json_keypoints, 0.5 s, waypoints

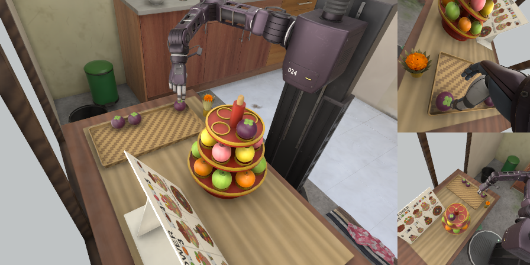R 393 -315 121, -11 -12 -99, 64 75 -16, 58, tips 12 4 105, 20 74 105, 5 75 106, -8 34 55, -18 33 50. Base. Camera 903 325 659, -51 -53 -67, -75 66 6
{"arm": {"points": [405.5, -300.7, 239.2, 367.5, -345.0, 127.3, 417.5, -286.0, 114.4], "thumb": [12.2, 3.7, 104.6], "index": [20.0, 74.4, 105.0], "middle": [5.3, 75.0, 105.7], "ring": [-8.5, 34.0, 55.0], "little": [-18.0, 32.9, 49.9]}, "base": [0.0, 0.0, 0.000]}

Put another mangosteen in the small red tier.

{"arm": {"points": [399.0, -320.0, 199.5, 361.4, -365.4, 87.9, 411.2, -306.1, 74.6], "thumb": [12.1, 3.4, 104.5], "index": [20.0, 74.6, 105.0], "middle": [5.3, 75.8, 105.6], "ring": [-8.6, 34.5, 54.7], "little": [-17.7, 33.0, 50.0]}}
